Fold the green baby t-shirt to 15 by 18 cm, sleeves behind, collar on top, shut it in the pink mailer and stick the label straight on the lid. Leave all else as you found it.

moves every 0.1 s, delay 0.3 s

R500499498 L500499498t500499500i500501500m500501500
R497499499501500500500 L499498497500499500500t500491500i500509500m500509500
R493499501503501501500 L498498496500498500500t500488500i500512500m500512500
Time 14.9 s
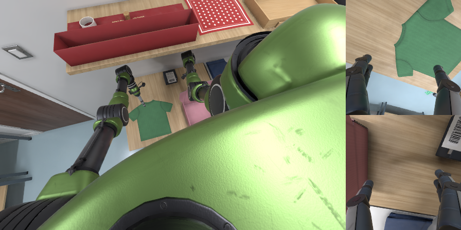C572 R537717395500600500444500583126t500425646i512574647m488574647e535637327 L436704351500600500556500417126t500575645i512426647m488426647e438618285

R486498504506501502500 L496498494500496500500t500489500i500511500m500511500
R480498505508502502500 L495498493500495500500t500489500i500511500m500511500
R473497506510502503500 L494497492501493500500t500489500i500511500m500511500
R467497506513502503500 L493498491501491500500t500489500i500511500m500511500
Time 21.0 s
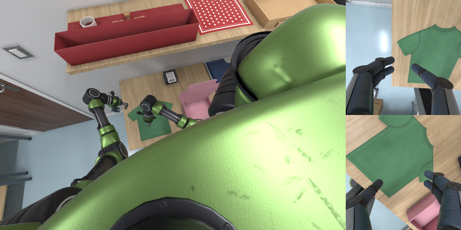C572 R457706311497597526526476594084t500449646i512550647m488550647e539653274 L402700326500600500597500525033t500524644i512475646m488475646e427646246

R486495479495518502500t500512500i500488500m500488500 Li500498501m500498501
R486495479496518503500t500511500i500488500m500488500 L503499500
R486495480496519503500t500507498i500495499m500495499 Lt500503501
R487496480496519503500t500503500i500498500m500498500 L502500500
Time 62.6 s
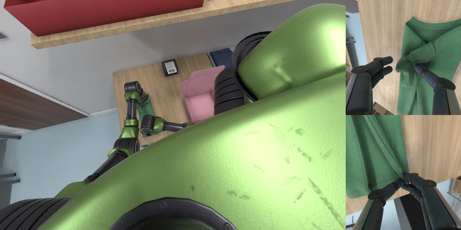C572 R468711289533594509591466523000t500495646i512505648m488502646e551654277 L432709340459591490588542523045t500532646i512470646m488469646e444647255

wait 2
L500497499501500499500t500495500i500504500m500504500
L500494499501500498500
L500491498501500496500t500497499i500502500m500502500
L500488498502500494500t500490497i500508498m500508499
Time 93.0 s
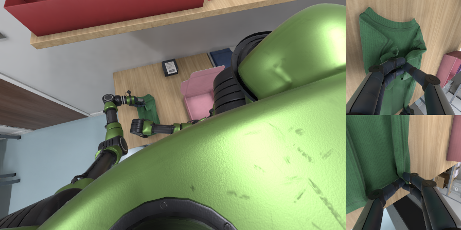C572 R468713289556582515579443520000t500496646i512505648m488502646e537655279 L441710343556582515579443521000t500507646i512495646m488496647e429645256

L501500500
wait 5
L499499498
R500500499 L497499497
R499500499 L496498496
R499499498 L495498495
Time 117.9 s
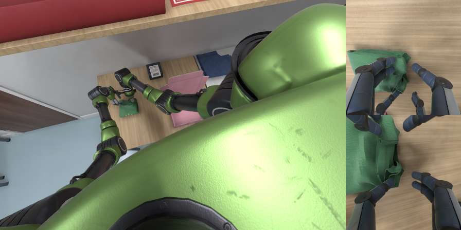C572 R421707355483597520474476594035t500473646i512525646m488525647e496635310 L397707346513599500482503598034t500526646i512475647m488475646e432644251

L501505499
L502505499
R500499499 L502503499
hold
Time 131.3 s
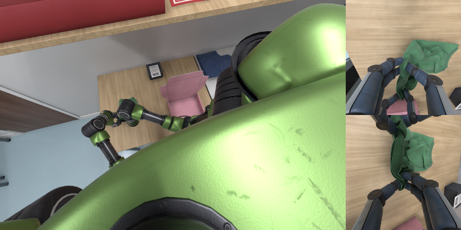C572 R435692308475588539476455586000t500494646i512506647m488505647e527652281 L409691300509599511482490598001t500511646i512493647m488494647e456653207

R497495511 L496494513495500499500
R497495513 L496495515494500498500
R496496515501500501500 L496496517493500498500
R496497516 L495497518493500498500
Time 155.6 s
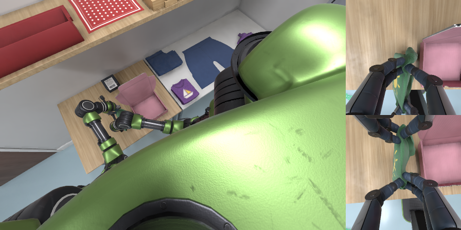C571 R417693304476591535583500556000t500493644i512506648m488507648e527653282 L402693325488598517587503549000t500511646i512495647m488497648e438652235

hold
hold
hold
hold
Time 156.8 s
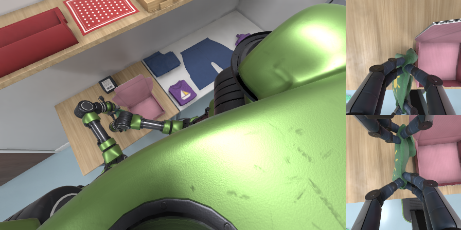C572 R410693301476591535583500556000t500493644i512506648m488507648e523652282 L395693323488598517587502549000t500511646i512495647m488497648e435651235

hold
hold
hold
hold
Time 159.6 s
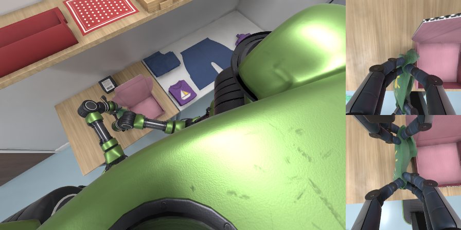C572 R413694303473590536582502556000t500493644i512506648m488507648e527653282 L398694325485597518587505549000t500511646i512495647m488497648e436652234

R517509509501501506500 L517508510502500506500
R518509509501501506500 L517508509502500506500
R517508509501500506500 L517509509501500506500
R517508508501500506500 L516509509501501505500
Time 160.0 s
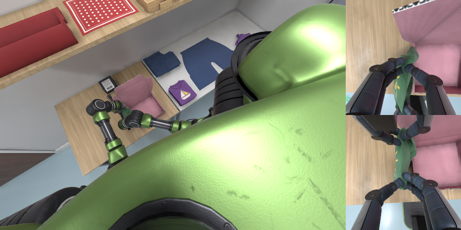C572 R418697307468587536582507557000t500493644i512506648m488507648e534653281 L403697328479596519587509549000t500511646i512495647m488497648e438652233

R516509508501500505500 L516509510501501505500
R516509508501500504500 L515509510501500504500
R516509509500500503500 L516509510500500503500
R516510509500500503500 L515509510500500502500
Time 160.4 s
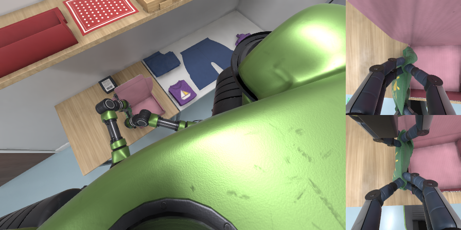C572 R423700310462584537582512556000t500493644i512506648m488507648e542653279 L408700332472594520586515549000t500511646i512495647m488497648e440652232

R516510509499500502500 L515510509500500502500
R516510509499500502500 L515510509500500502500
R515509509 L515510509
R515510509499500501500 L515510510499500501500
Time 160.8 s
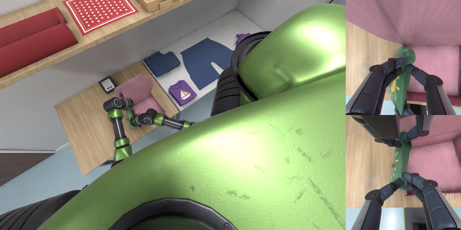C572 R428704314458583537581516556000t500493644i512506648m488507648e548653277 L414704335469593520585518549000t500511645i512495647m488497648e441652233

R515511508499500501500 L515510509499500501500
R515511508 L514510510499500502500
R515510508499500502500 L514511509
R515510508 L514511509
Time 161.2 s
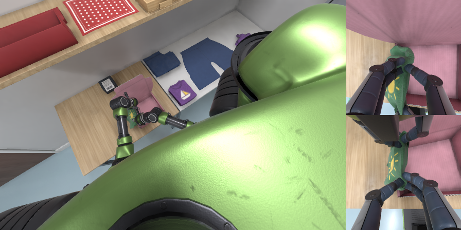C572 R433707317457583536581517556000t500493644i512506648m488507648e551652275 L418707338467593519585520549000t500511645i512495647m488496648e441652235

R513510508 L513509508500500501500
R511508506500500501500 L511507507
R508506504 L508506505500500501500
R507504503500500501500 L506505503
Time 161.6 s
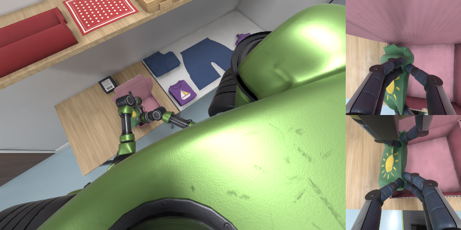C572 R439711321455582535581520556000t500493644i512506648m488507648e553652272 L424711342465592517584522549000t500511645i512495647m488496648e442651238

hold
hold
L500499500
hold
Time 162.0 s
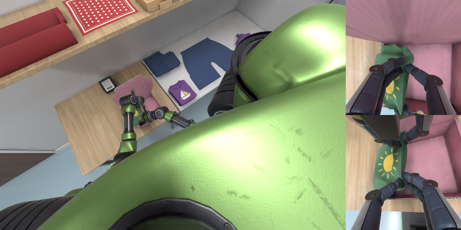C572 R441714323454582535580521556000t500493644i512506648m488507648e553651271 L426714344464592517584523549000t500511645i512495647m488496648e442651240

hold
hold
hold
hold
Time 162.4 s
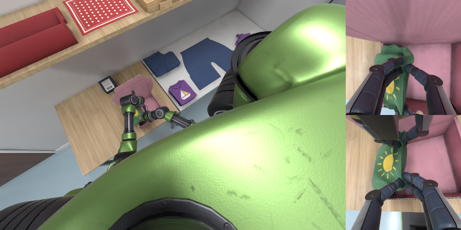C572 R442714323454582535580521556000t500493644i512506648m488507648e553651271 L427714344465592517584523549000t500511645i512495647m488496648e443651241

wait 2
R503501499 L502501500
R505502500500500499500 L505503501500500499500
R508504502500500498500 L508504503500500498500
R511505503500500497500 L510505504500500498500
R514507504500500497500 L512507505500500497500
R516509505500500496500 L515509505500500496500
R516510505500500496500 L516510506500500495500
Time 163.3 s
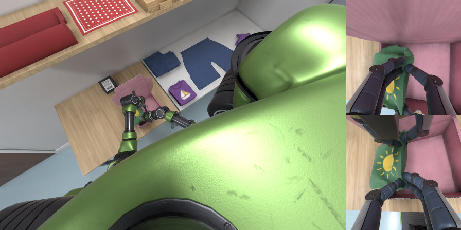C572 R443715323455582535580520556000t500493644i512506648m488507648e554651270 L428715345466592517584523549000t500511645i512495647m488496648e443651241

R516509506500500495500 L516510506501500496500
R515509506500499495500 L515509507501500496500
R514508506501500495500 L514509506501500495500
R513509506501500495500 L513509506501499495500
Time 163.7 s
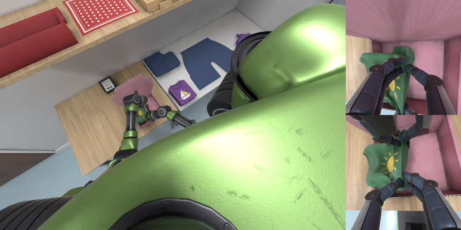C572 R448718325459584534581517556000t500493644i512506648m488507648e554651269 L433718347470594517585519549000t500511645i512495647m488496648e443650244

R513508506502500495500 L512509506502499494500
R513508506503500494500 L512508507504500494500
R512508506504500493500 L512508506505500493500
R511508506505500492500 L511508506505500492500
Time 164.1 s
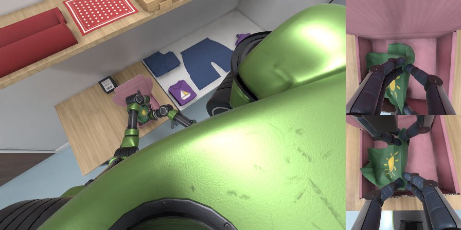C572 R452721328463586535582512556000t500493644i512506648m488507648e553651268 L438721349474595517586515549000t500511645i512495647m488496648e443649246

R511508506505500492500 L511508506506500492500
R510508505505500492500 L510508506506501492500
R510508505505500492500 L510508506506501492500
R509507506505500492500 L509508506505500492500
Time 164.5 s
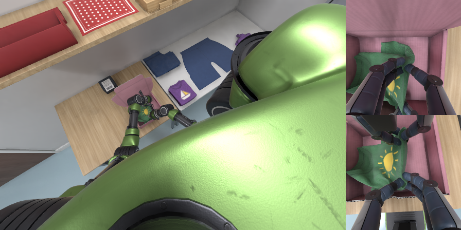C572 R457725331471588538582502557000t500493644i512506648m488507648e553651268 L443724352483596521586505550000t500511645i512495647m488497648e443649248

R509507506505500492500 L508507506505500493500
R508506505505500493500 L507506505505500493500i500520489
R507505504504500494500 L505505504505500494500
R505503503503500495500 L504504504504499495500
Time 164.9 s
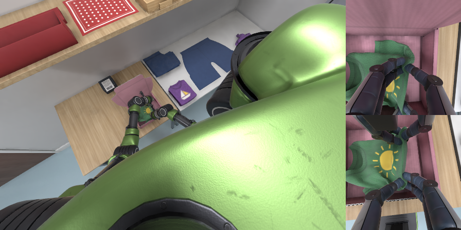C572 R461728333480588544582491557000t500493644i512506648m488507648e552651268 L446727355492596528587493549000t500511646i512495647m488497648e443648249

R503502502502500496500 L503503502
L502501501501500498500
L501500500
hold
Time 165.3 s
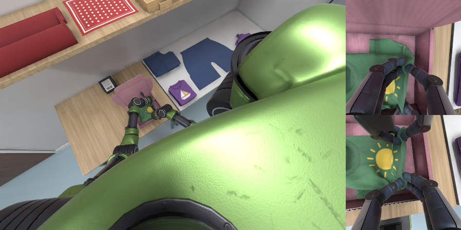C572 R464730335486587548581482556000t500493644i512506648m488507648e552652269 L449730357499594533586484549000t500511646i512496647m488497648e442648250

L500499499501500500500
hold
hold
R500497498 L499497499
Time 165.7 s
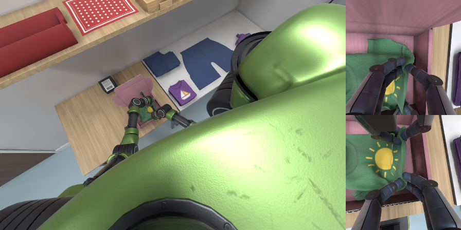C572 R464730336488587549580479556000t500493644i512506648m488507648e551652270 L449730357501594534585482549000t500511646i512496647m488497648e442648250

R498493497 L498493498
R497488496 L497488497500500501500
R495484496500500501500 L495484496499500501500
R494479495 L494480495
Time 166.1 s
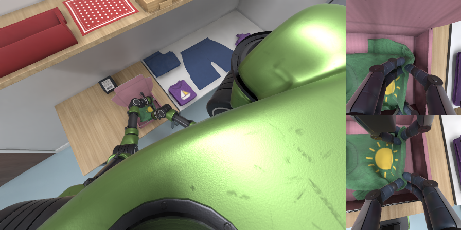C572 R464730336488587549580480556000t500493644i512506648m488507648e551652270 L449730357501594534585482549000t500511646i512496647m488497648e442648250

R493475494 L492476495499500501500
R492473493499500501500 L492474494
R492473493 L492473494
R493474494499500501500 L492473493499500501500
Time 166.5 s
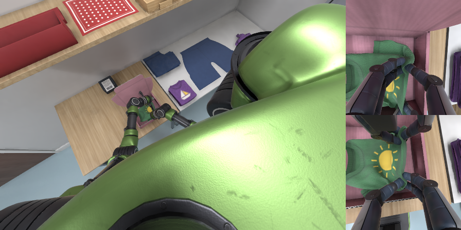C572 R462725335488587549581480556000t500493644i512506648m488507648e552651270 L448725356500594534586483549000t500511646i512496647m488497648e442649247

R493473493499500501500 L493473494
R493473493 L493473494499500501500
R494473492499500501500 L494473493499500501500
R495473493498501501500 L494473493498500501500
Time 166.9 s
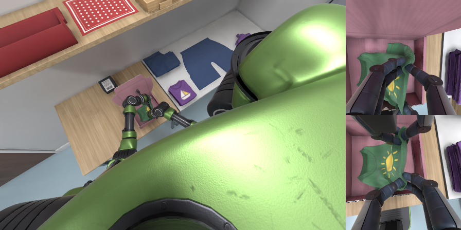C572 R460716333487587548581482556000t500493644i512506648m488507648e553651270 L445716354499594533586484549000t500511646i512496647m488497648e442650243

R494472492 L494473493498500501500
R494472493498500501500 L494473493497500501500
R494472492498500501500 L494473493
R495473493497500501500 L494472493497500501500
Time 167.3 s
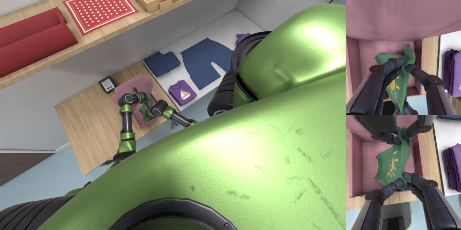C572 R457706331486587546581484556000t500493644i512506648m488507648e554651270 L442706352498595531586486549000t500511646i512496647m488497648e442651241

R495473492 L494472493
R495472492498500501500 L494472493498500501500
R494472492498500501500 L495473493498500501500
R495475493 L496476493497500501500
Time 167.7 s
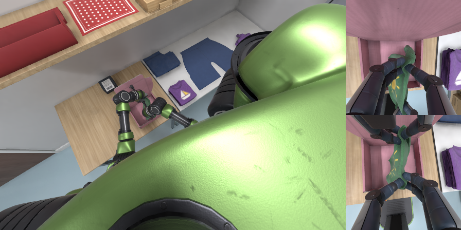C572 R455697328485589544581486556000t500493644i512506648m488507648e553652271 L440697350497596529586488549000t500511646i512496647m488497648e442651240

R496479494498500500500 L496479494
R498484496498500500500 L497484496
R498488497 L498488497
R499493497 L499493498499501500500
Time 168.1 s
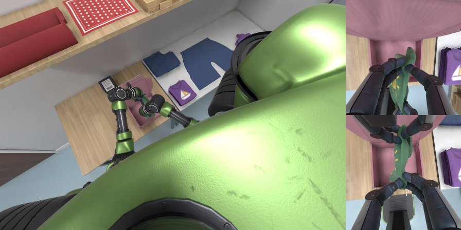C572 R453688326484589542582488557000t500493644i512506648m488507648e551652273 L438688348496596527586490550000t500511646i512496647m488497648e441651241

hold
hold
hold
hold
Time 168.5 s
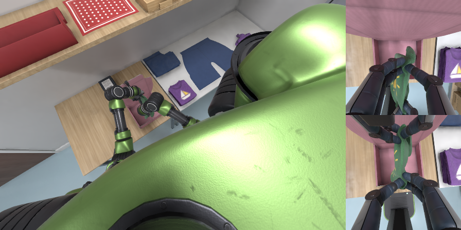C572 R452683325484590540582489557000t500493644i512506648m488507648e550652274 L437683346496597525586491550000t500511645i512496647m488497648e441650241

hold
hold
hold
B500505500
